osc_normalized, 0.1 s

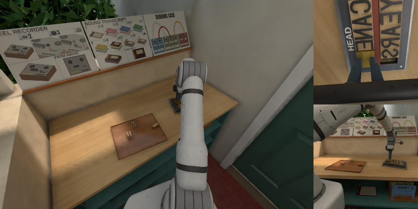R 670 -279 56, 1 1 -100, -99 13 -1, 17. Base. Camera 2 123 695, 69 -24 -68, -33 -94 0

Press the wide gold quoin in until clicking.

[0.001, 0.000, -0.008, 0.000, 0.000, 0.000, 0.69, 0.000, 0.000, 0.000]
